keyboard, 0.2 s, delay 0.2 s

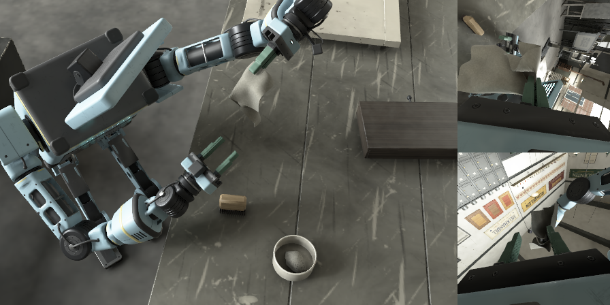R 6 1080 812, 71 -42 56, -61 1 79, 52. L 74 863 892, -66 52 -54, -40 -86 -33, 2. Camera 1347, 1 80 59, 100 -1 0

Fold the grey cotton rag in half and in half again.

L> x2
